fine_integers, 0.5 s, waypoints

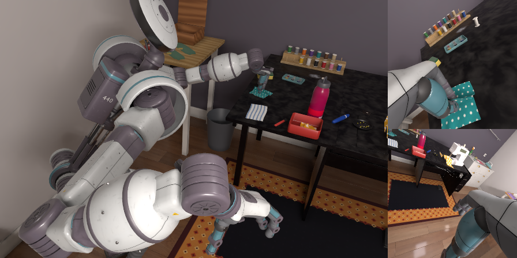R 112 -732 1033, 0 0 -100, 100 0 0, 119, tips 21 -14 152, 30 130 154, 6 130 155. L 922 261 771, 1 -1 -100, -85 -53 0, 0, tips 21 -44 153, 25 -65 155, 8 -55 85. Base. Camera -211 -1102 1643, 38 73 -56, 90 -43 5
11190,-73176,103349,-22211,-22215,9,11900,2125,-1360,15190,2995,12960,15360,572,13027,15451,92250,26076,77097,27460,-15207,114,0,2135,-4447,15342,2520,-6452,15511,832,-5465,8509,0,0,0

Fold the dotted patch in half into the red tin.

11217,-73172,103351,-22189,-22205,53,11900,2125,-1352,15192,2997,12959,15360,572,13027,15452,91917,23915,85766,27446,-15396,21,0,2216,-5346,15090,2655,-5552,15214,854,-5571,7830,44,6,4
